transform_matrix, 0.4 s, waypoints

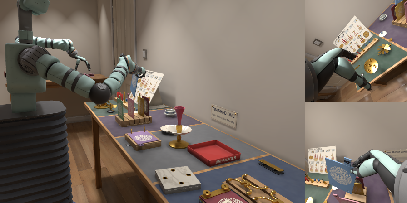R 589 -88 1106, 18 82 -55, 98 -20 2, 0, tips 13 34 104, 18 44 105, 1 44 104. L 379 414 1104, 0 0 -100, -100 0 0, 81, tips 13 10 103, 18 -89 104, 3 -90 105. Base. Camera -22 -1409 1289, 46 86 -23, 88 -47 0
right matrix: 0.090 0.979 0.181 0.589 0.541 -0.201 0.817 -0.088 0.836 0.024 -0.548 1.106; gripper: 0.000; thumb: 0.013 0.034 0.104; index: 0.018 0.044 0.105; middle: 0.001 0.044 0.104
left matrix: -0.001 -1.000 0.000 0.379 -1.000 0.001 0.000 0.414 0.000 0.000 -1.000 1.104; gripper: 0.081; thumb: 0.013 0.010 0.103; index: 0.018 -0.089 0.104; middle: 0.003 -0.090 0.105
base: 0.000 0.000 0.000

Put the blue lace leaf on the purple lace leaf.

right matrix: 0.406 0.882 0.239 0.555 0.315 -0.380 0.870 -0.168 0.858 -0.278 -0.432 1.108; thumb: 0.018 0.064 0.086; index: 0.016 0.023 0.094; middle: 0.004 0.034 0.099
left matrix: -0.001 -1.000 0.000 0.378 -1.000 0.001 -0.001 0.414 0.001 0.000 -1.000 1.105
